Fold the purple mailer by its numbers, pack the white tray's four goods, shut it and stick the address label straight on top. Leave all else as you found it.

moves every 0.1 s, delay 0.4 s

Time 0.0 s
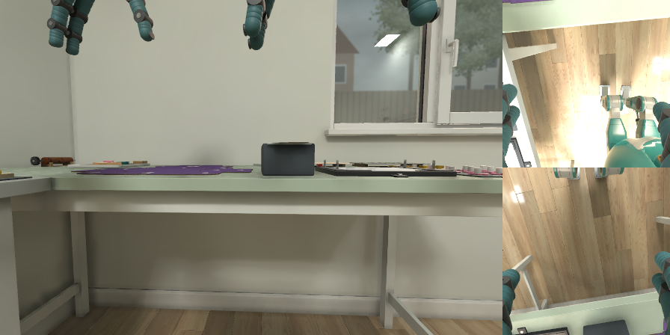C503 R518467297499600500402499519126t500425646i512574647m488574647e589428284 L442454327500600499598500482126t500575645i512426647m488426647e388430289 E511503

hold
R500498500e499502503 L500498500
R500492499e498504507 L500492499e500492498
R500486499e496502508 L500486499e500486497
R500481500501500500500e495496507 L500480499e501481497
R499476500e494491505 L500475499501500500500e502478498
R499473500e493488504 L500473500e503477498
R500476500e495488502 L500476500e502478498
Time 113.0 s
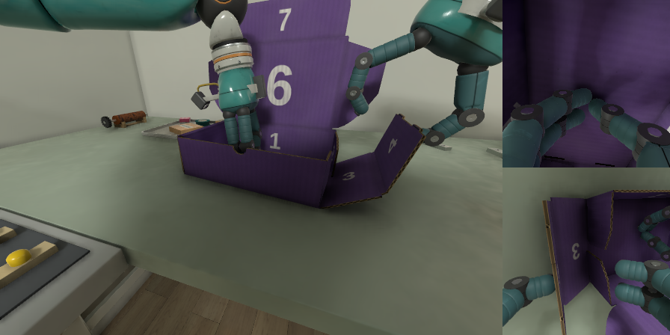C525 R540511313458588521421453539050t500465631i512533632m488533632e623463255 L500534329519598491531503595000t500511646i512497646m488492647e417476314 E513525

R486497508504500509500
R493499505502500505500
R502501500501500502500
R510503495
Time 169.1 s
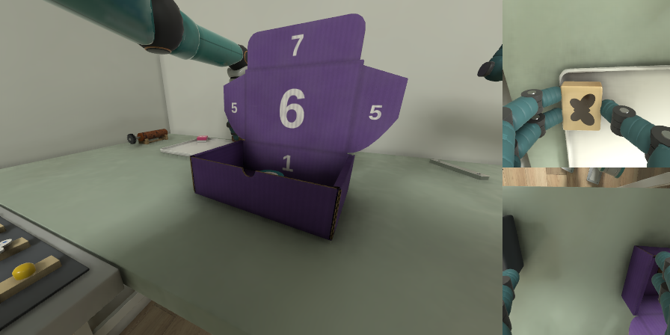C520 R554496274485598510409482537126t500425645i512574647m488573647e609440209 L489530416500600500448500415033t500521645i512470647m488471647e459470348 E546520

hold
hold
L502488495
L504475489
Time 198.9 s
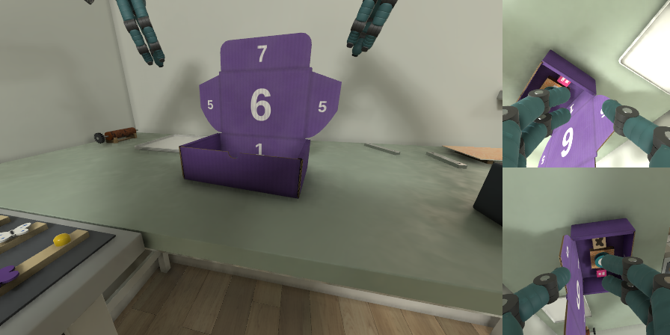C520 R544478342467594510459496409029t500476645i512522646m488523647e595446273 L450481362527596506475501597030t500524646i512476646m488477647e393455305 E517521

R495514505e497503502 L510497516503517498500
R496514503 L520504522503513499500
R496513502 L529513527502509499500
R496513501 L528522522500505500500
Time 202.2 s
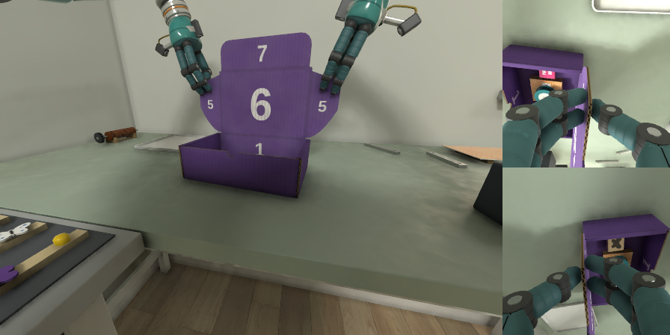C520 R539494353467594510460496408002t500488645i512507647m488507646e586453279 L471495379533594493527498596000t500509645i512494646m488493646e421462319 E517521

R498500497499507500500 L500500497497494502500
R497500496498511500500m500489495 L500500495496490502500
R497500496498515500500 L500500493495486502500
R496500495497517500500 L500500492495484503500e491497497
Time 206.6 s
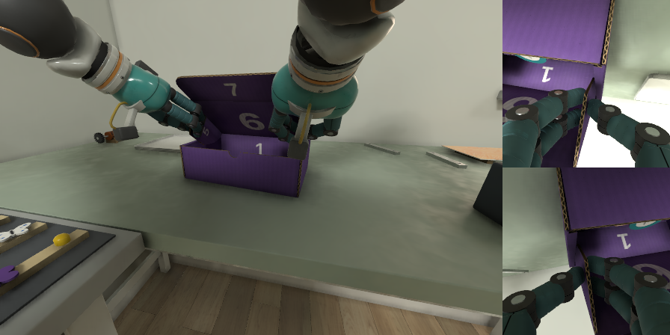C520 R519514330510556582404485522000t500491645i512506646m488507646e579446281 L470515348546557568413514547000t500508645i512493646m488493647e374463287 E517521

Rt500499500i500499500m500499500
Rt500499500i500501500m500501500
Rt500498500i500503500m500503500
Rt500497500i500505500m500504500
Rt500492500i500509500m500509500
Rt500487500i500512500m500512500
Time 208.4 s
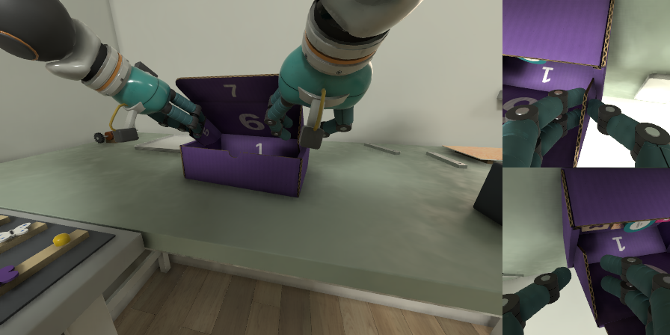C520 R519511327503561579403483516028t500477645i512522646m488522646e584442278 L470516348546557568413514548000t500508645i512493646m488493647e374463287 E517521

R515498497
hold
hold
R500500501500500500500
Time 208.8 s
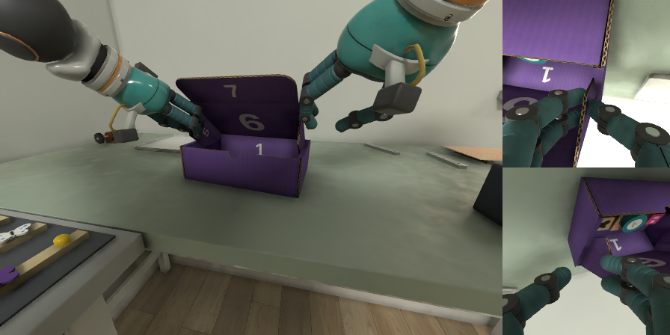C520 R529507321485566574404472505028t500477645i512522646m488522646e605439263 L470516348546557568413514548000t500508645i512493646m488493647e374463287 E517521

hold
hold
hold
R502498507498496503500t500495500i500505500m500505500
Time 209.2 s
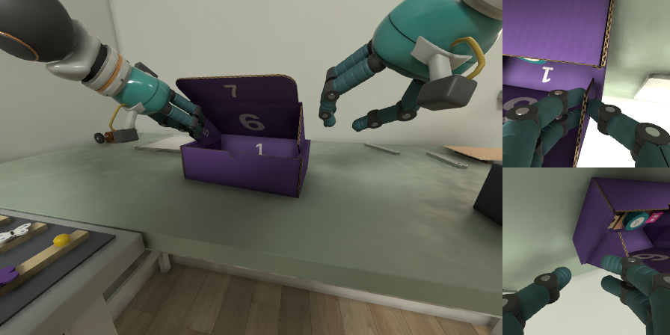C520 R533506320481566573405469503028t500477645i512522646m488522646e611440258 L470516348546557568413514548000t500508645i512493646m488493647e374463287 E517521

R506496514496492506500t500487500i500514500m500513500
R509493519495489508500t500480500i500521500m500521500
R509492521494488510500t500477500i500523500m500523500e507487484
R507494517495489508500t500484500e498482491
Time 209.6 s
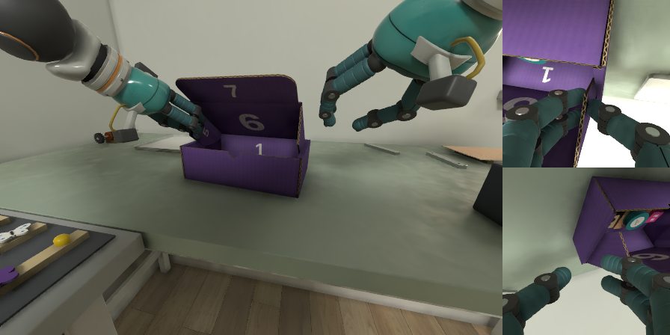C520 R533506320480566573405469503028t500477645i512522646m488522646e611440258 L470516348546557568413514548000t500508645i512493646m488493647e374463287 E517521

R505494513497492506500i500509500e493482497
R504496509497494505500e493485499
R503497509497494504500
R502498514498494505500
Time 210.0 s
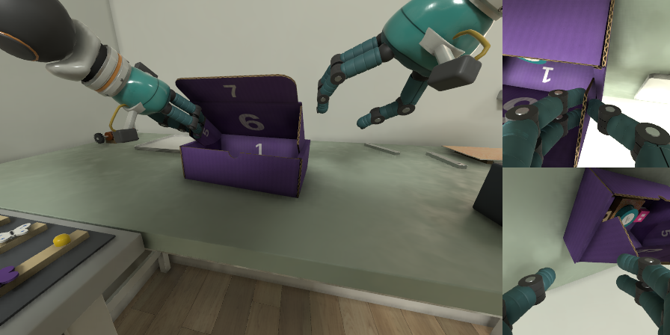C520 R536504328462567564410458492067t500457646i512541647m488541647e615437251 L470516348546557568413514548000t500508645i512493646m488493647e374463287 E517521

R499498520498494506500
R496501522496492507500
R492503525496490507500
R486506533495488509500
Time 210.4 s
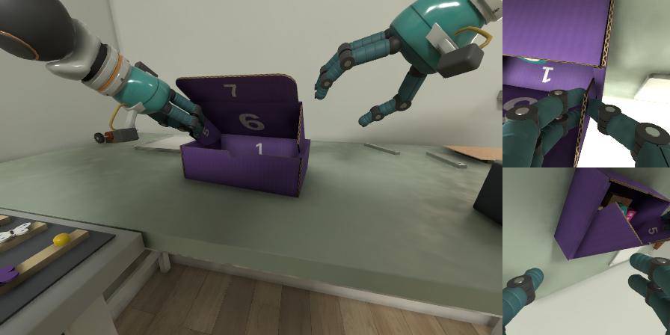C520 R538502332452567557414451485083t500449646i512550647m488549647e612430250 L470516348546557568413514548000t500508645i512493646m488493647e374463287 E517521

R479509538495487510500
R474512537496489509500
R470513531497493507500
R466515522499497503500e465517525
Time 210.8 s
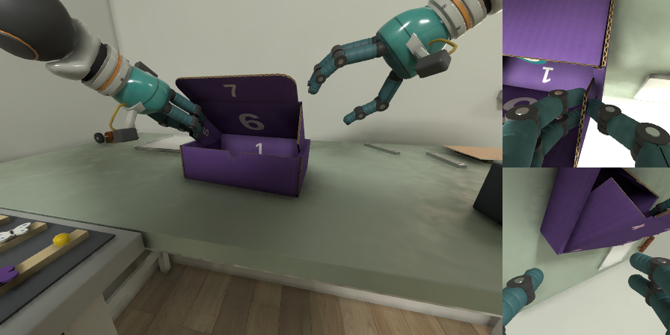C520 R536501342438564546422441478083t500449646i512550647m488550647e614446256 L470516348546557568413514547000t500508645i512493646m488493647e374463287 E517521

R467516513e473509517
R477517505e485508509
R488520499e494509504
R495514498e499507500
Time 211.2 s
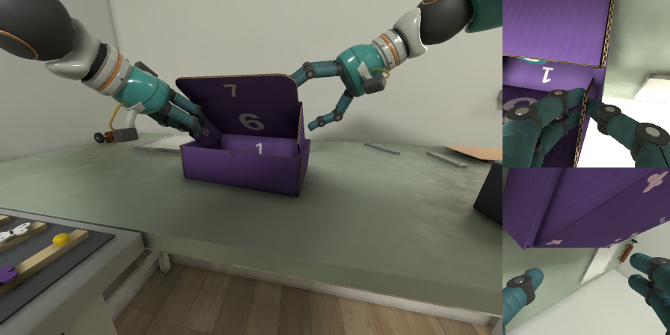C520 R525506357424557530435429471083t500449646i512550647m488550647e601466272 L470516348546557568413514547000t500508645i512493646m488493647e374463287 E517521

R498507498e500504500
Re501501500
hold
hold
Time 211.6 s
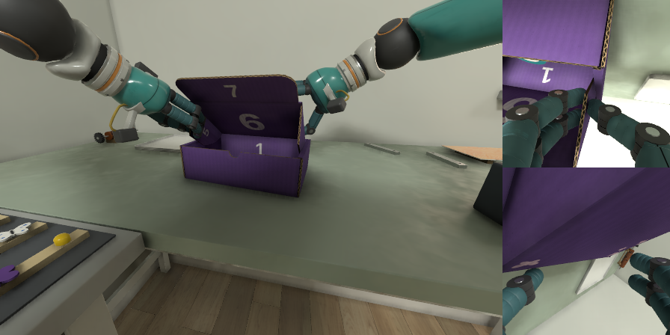C520 R514514360424557530436429470083t500449646i512550647m488550647e593470277 L470516348546557568413514548000t500508645i512493646m488493647e374463287 E517521

hold
hold
Lt500491496i500507497m500511495
Lt500496498i500503499m500505498
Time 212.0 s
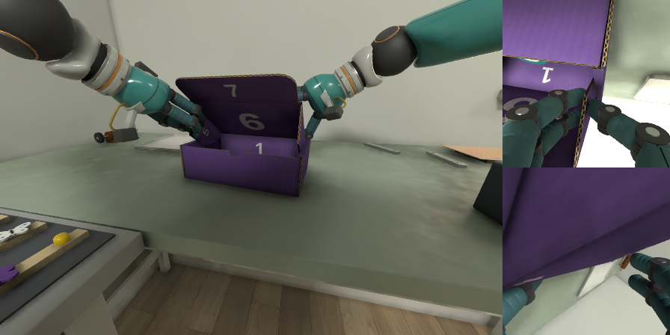C520 R513515360424557530436429470083t500449646i512550647m488550647e593471277 L470516348546557568413514548000t500508645i512493646m488493647e374463287 E517521

Lt500501500i500499500m500499500
Lt500502500i500498500m500498500
Lt500503500i500497500m500497500
Lt500503500i500496500m500496500
Lt500510500i500489500m500490500
Lt500510500i500489500m500489500
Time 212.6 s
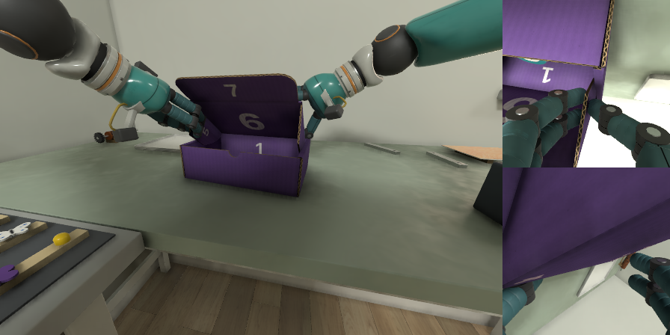C520 R514515360424557530436430470083t500449646i512550647m488550647e593471277 L470516348546557568413514547000t500509645i512493646m488492647e374463287 E517521

hold
Lm500496500
hold
L498497498498502500500
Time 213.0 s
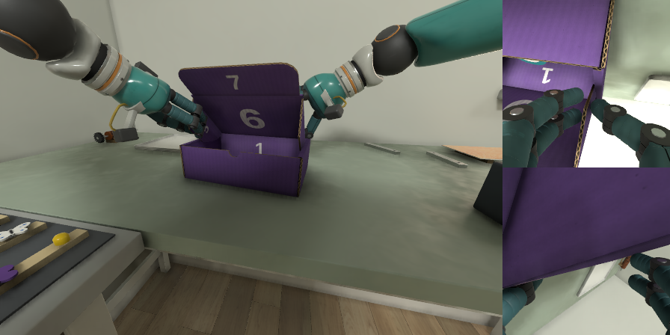C520 R514515360424557530436429470084t500449646i512550647m488550647e593471277 L470516348546557568413514547010t500515646i512488646m488487647e374463287 E517521

L495493495496504501500
L491489492493507502500
L488485489490510502500
L485485492493512502500
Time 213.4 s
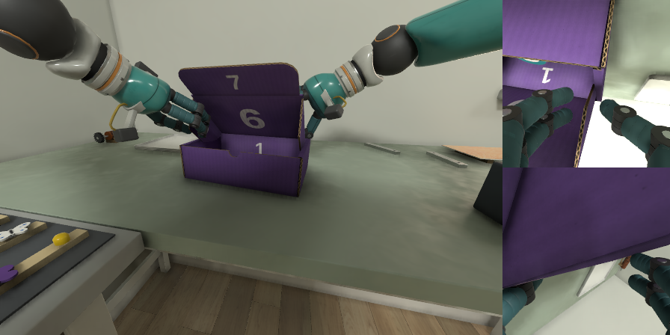C520 R514515360424557530436430470084t500449646i512550647m488550647e593471277 L470516348546557568413514547026t500522646i512480646m488479647e374463287 E517521

L483489496498514502500
R500501500 L483493499502515502500
L484495502504513501500
L486496502504511501500
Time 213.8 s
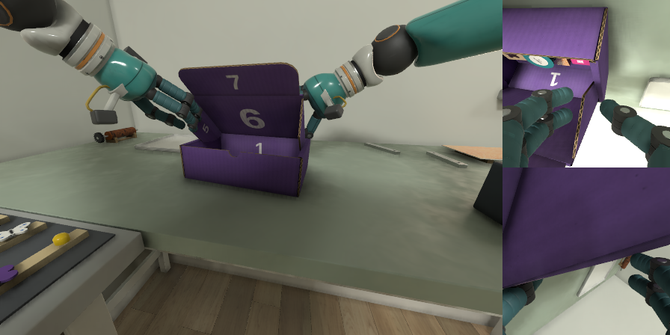C520 R514515360424557530436429470084t500449646i512550647m488550647e593471277 L466511344551565557418517554026t500522646i512479646m488479647e373451280 E517521

L486496502504511502500
L486495502505512502500
Ri500499500 L486495502505512501500
L490496501504509501500
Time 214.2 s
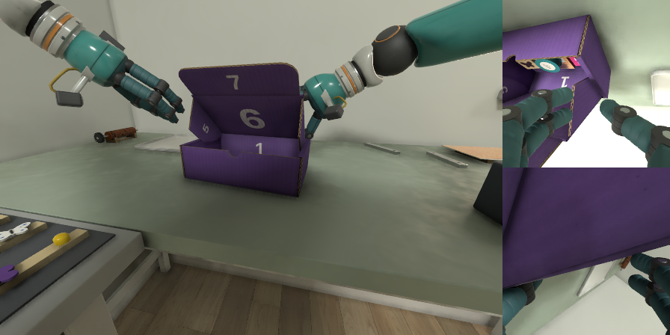C520 R514515360424557530436429470084t500449646i512550646m488550647e593471277 L459507344560565546430514570026t500522646i512479646m488479647e371441272 E517521

L496498501502505500500
L499500500
hold
Ri500498501
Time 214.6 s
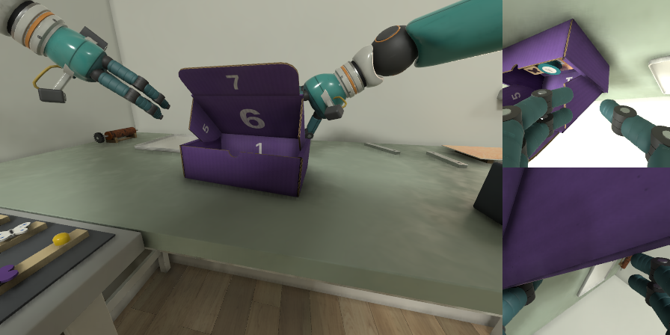C520 R514515360424557530436429470084t500449646i512551646m488550647e593471277 L453505345565564541442508581026t500522646i512479646m488479647e371439268 E517521

L503497497500503501500t500495500i500504500m500506500
L506493492500507502500
L509489487501512502500t500495500i500504500m500506500
L512486483501515502500t500495500i500504500m500506500
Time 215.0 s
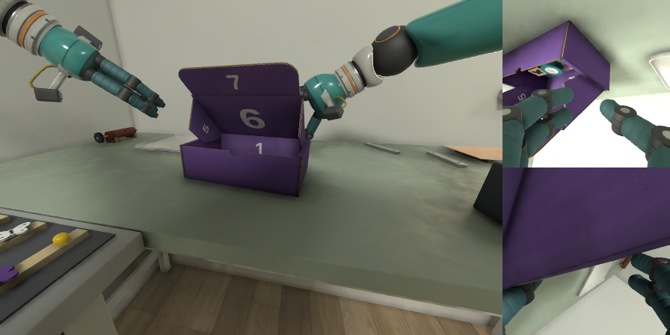C520 R514515360424557530436429470084t500449646i512551646m488550647e593471277 L452505345567563539446506584026t500522646i512479646m488479647e370439268 E517521

Ri500498500 L513485482501517503500t500495500i500504500m500506500
L514485482500517503500t500495500i500504500m500506500
L514485483500517503500t500495500i500504500m500506499
L514485482501517503500t500495500i500504500m500506499
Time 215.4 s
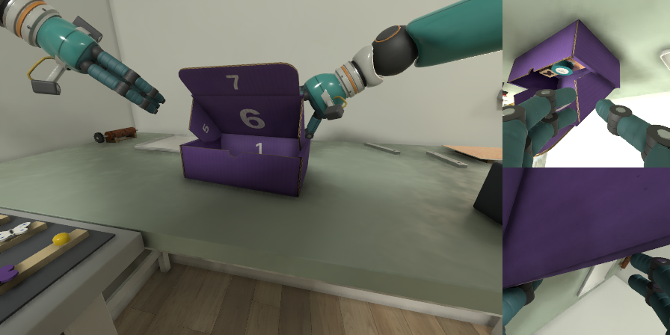C520 R514515360423557530436429470084t500449646i512550647m488550647e593471277 L454502341569564532455505589017t500517646i512483646m488484647e370439267 E517521

L514485482501517503500t500495500i500505500m500505500
L515485482501517503500t500495500i500505500m500503500
Ri500498499 L522488483500517503500t500497500i500505500
L533493484500515502500t500499500i500502500
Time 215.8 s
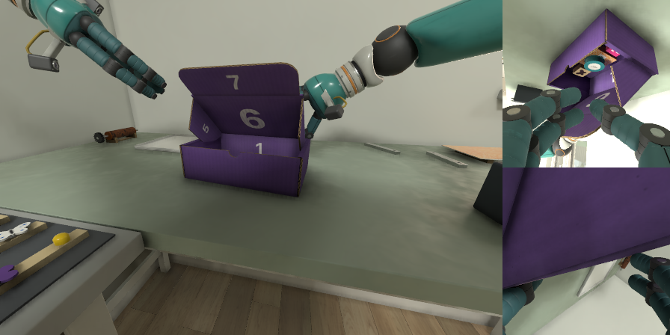C520 R514515360423557530436429470084t500449646i512550647m488550647e593471277 L460495333572567514479502598005t500511646i512487646m488491647e370440269 E517521

L541497485500513502500t500496498i500502499m500504499e516513536
Ri500498500 L544500486501512502500t500492496i500504498m500507497e523512540
L545501488501511502500t500488494i500508497m500510496
L545502489500510502500t500494497i500503498m500505497
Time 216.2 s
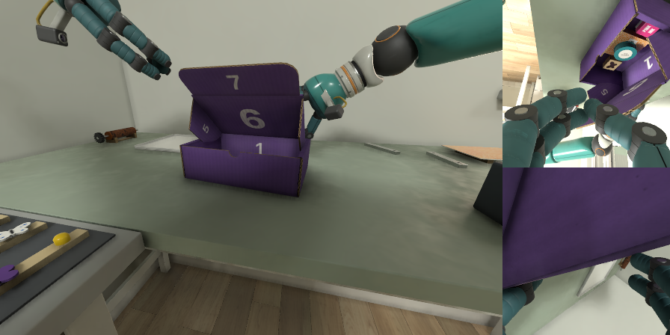C520 R514515360423557530436429470084t500449646i512550647m488550647e593471277 L466490326571570499501500600000t500506646i512492647m488495647e372443276 E517521

L541501489500509501500t500499500i500499500m500502499
Ri500498501 L534501491500507501500i500499500m500501499
L524501494501505501500t500498499m500502499
L514501496501503500500i500501500
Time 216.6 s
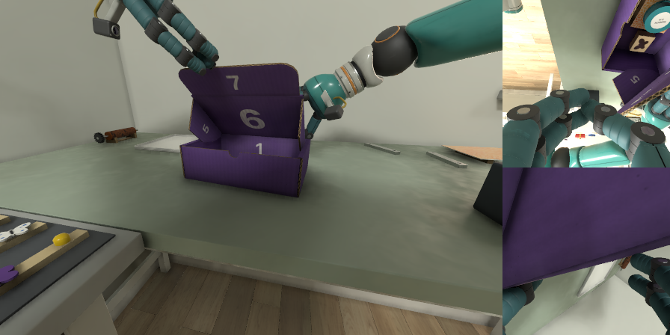C520 R514516360424557530436429470084t500449646i512550646m488550647e593471277 L486489318566573484523500597000t500503645i512495646m488497646e382449293 E517521

L506501498
hold
hold
L501503505498500501500
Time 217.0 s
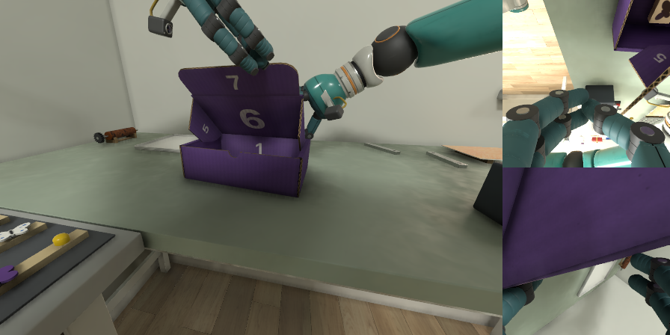C520 R514516360424557530436429470084t500449646i512550646m488550647e593471277 L502489314562575477534500594000t500504645i512494646m488496646e394453305 E517521

L503506510497501501500
L503508508
L501510502e502500501
Ri500498500 L499513497502500499500
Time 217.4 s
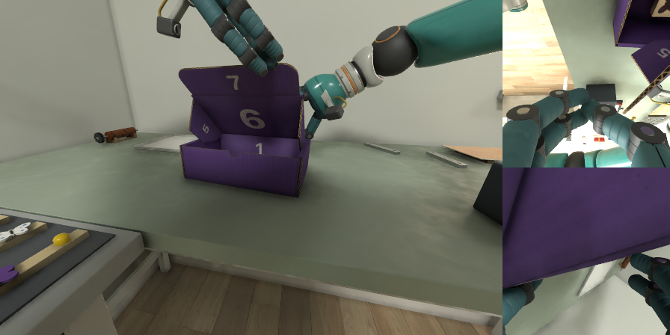C520 R514516359423557530436429470083t500449646i512550647m488550647e593471277 L503490313563574477535500594000t500504645i512494646m488496646e395454306 E517521

L497516495505500498500
L497520497507499497500
Ri500501500 L499521500509499497500t500500499
L499521502511500496500m500503499
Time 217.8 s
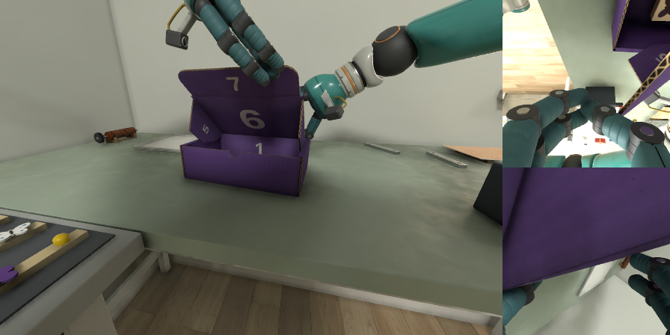C520 R514516360424557530436429470083t500449646i512549647m488550647e593471277 L504493316562574474536503593000t500503644i512494646m488496646e397456308 E517521

Rt500503500 L499520503512500495500t500501500m500503499
Ri500501500 L500519506514500494500t500502501
R497502497498500501500t500506501 L501518509515500494500
R496502496 L501516511514500494500
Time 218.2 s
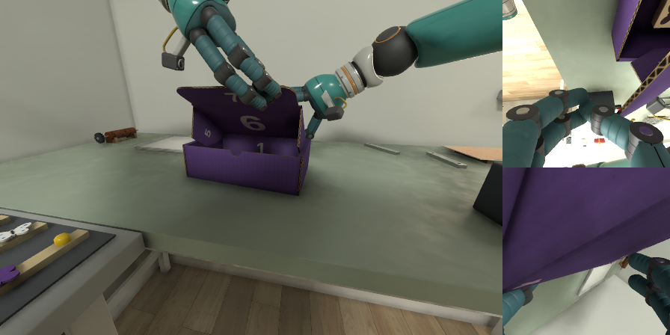C520 R514516360424557531435430470085t500447645i512548647m488550647e593471277 L503500314565574482536491593000t500501644i512493646m488495647e393457306 E517521

Rt500509501 L502513513512500495500
Rt500511501 L503508513508498498500
Rt500511501 L505503512503495500500t500504501m500504499
Rt500511501 L506499511499491500500
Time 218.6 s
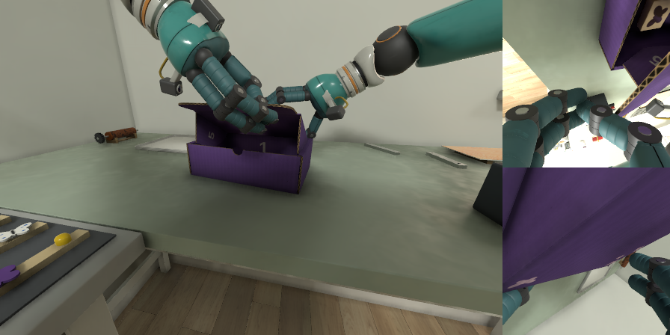C520 R515515361424557532435431469089t500444645i512549647m488550647e593471277 L503507314571571497534469589000t500499642i512492647m488494647e389458302 E517521

L507497511497487500500m500503499e507500507
Rt500510500 L507496511495484499500t500504501e508500507
Rt500505500m500498500 L506496510494483499500t500502501i500504499m500504498
Rt500505500i500492501m500495500 L506496511494483499500t500498498i500507497m500508496
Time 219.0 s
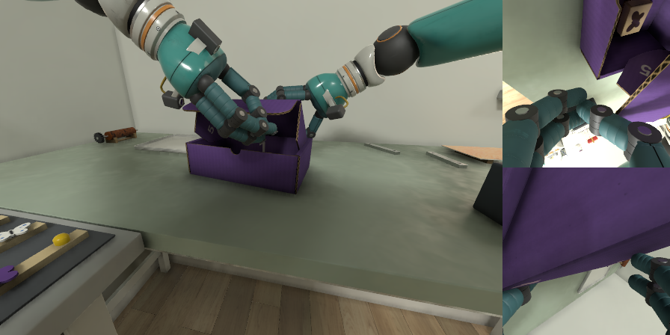C520 R515515361424556532436430470087t500446645i512551646m488550647e593471277 L503510318573567509530456585000t500499643i512492647m488494647e387460301 E517521

Rt500507500i500490501m500493500 L505499510494484498500t500495497i500510496m500510495
Rt500506500m500495500 L504499510494485498500i500509496
Rt500504500i500491501m500499501 L504500510493485498500
Rt500502499m500502500 L504502509492485497500t500499499i500506497m500506497
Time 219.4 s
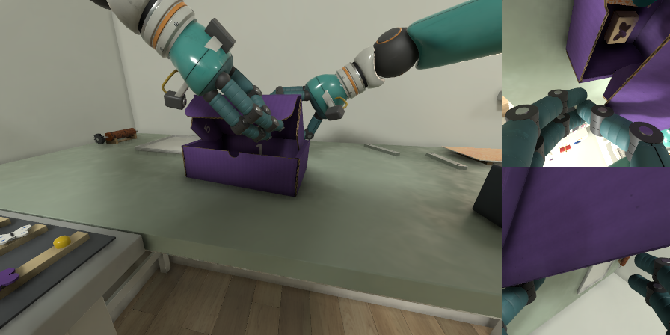C520 R514515360423556531436429471083t500451646i512554646m488549647e593472276 L506510321571568520510462592000t500500642i512493647m488494647e390461304 E517521

Rt500501500i500493500m500503500 L504504508492486497500t500505502i500501500m500501500
Rt500499500i500495500m500503500 L503503508493487497500t500505502i500499500
Rm500503500 L502503507494489498500t500502501i500501499m500502499
Rt500499500i500496500 L501502506496492499500t500497499i500506497m500507497
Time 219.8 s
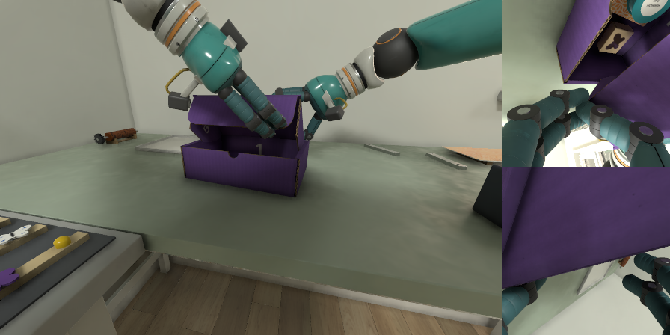C520 R514516360423556531436429471079t500453646i512553646m488544647e593472276 L507510325566569529488472595000t500499641i512495646m488496646e394464307 E517521

L501501504497495499500t500500501i500503499m500505498
Rt500499500 Lm500506498
Ri500497501m500501500
hold
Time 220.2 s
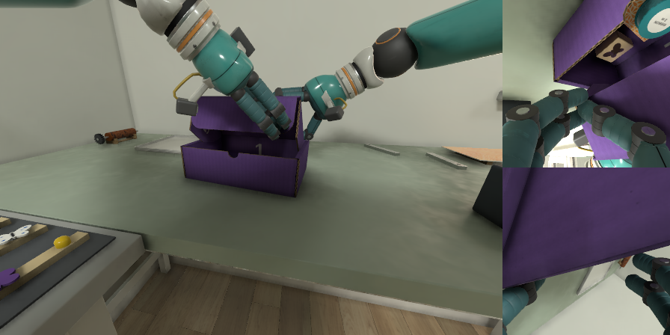C520 R514516360423556531436429470081t500452646i512552646m488547647e593472276 L509512328563570533469483594000t500501642i512494646m488494647e397468309 E517521

Rt500499500 Lm500506498
R498503498i500497500 L500500503t500499501m500507498
R497502498 L499500504499499500500
R496502499500499499500 L497500505498497499500t500499500
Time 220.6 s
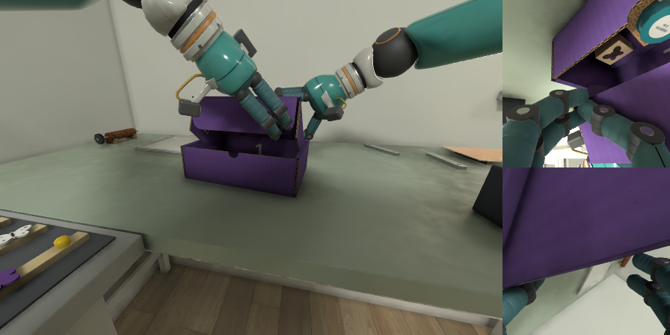C520 R514516360423556531436429470082t500451646i512552646m488548647e593472276 L509512328562570534465486593000t500501643i512494646m488494647e398468309 E517521

R496503498501498499500 L497500505498496499500
R497504497502498499500t500501500m500498500 L499501503497495499500
R498506496504497498500 L500503501497494499500
R499508496505495497500 L499504500496494499500
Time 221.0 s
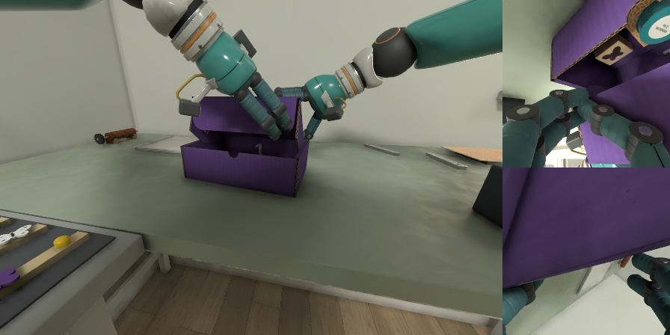C520 R514516360423556531436429470083t500450646i512551646m488548647e593472276 L509512329562571533465487593000t500501643i512494646m488494648e398468309 E517521

R499509495505495497500 L499504500496494500500
R499509495506495497500t500499500m500502500 L499504500496493501500
R500510494506495497500 L499503499496494501500
R500510494505495497500t500498500i500496501m500503500 L499502499496495500500
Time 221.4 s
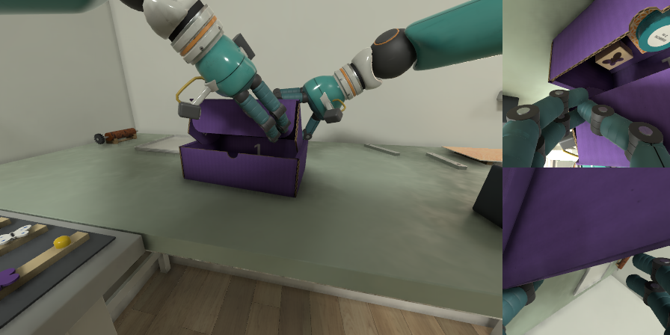C520 R513516359423556531436431465082t500450646i512553646m488547647e593472276 L508513329561572534458492590000t500501643i512494646m488494648e398469309 E517521

R499510495503495497500i500495501 L499501499497495500500
R499511496502496497500t500499500i500493501 L499502499497496501500
R499511496502497497500i500492501 L499501499497498501500
R500510496i500491501 L499500499497498501500
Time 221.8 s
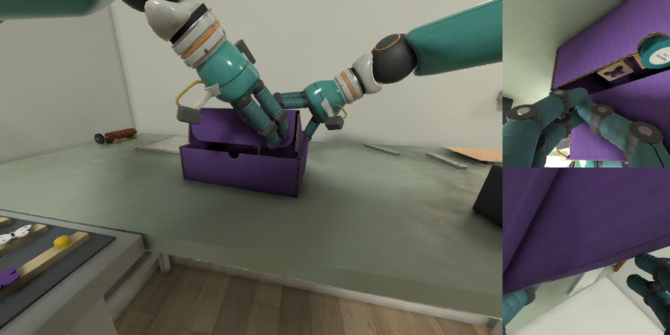C520 R513518359423555531437435457084t500450646i512554646m488548647e594474276 L508516327557575534451498587000t500500643i512494646m488494648e400471310 E517521

R500510497i500489501 L499498498497497501500
R500508498i500489501 L500495498496497501500
R500508498i500488501 L499489499495496501500
R500508498501499498500i500487501 L499485500494495502500
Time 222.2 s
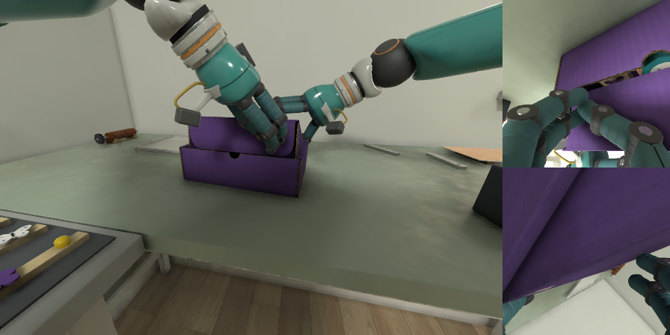C520 R513520358423556530437437455086t500449646i512555646m488550647e593476276 L507517326554577533446501584000t500501643i512494646m488494648e401471311 E517521

Ri500486501 L498486503492493504500
Ri500485501 L499489505490492505500e512486507
R501508499i500484500e501500501 L498492508490493505500
Rt500501500i500483500 L498494511491493505500t500501501i500501500m500505498
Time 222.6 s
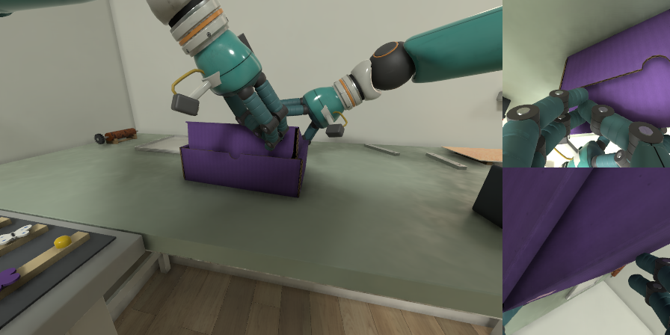C520 R513521358423556530437438454087t500449646i512555646m488550647e593476276 L506515324551581530442506581000t500501643i512494646m488495648e402470311 E517521

Ri500482500 L498494514492493505500i500501499
Ri500485500 L497499512492494506500t500502501i500501499m500503498
Ri500487500 L494501512492494506500
Rt500501500 L491504513491494507500i500501500
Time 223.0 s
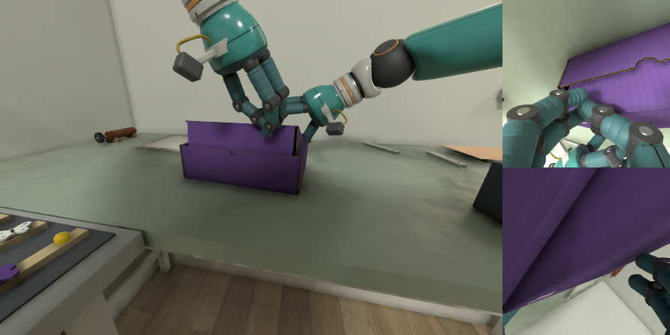C520 R513520358423556530437438453087t500448645i512554646m488550647e594476276 L505510326542588523434512574000t500501643i512494646m488493648e406464314 E517521

Ri500489500 L492508511493496505500
Ri500490500 L495510508496497503500t500500501i500502499
Rt500501500i500493500 L497513504t500501500i500502499
Ri500497500 L499514501
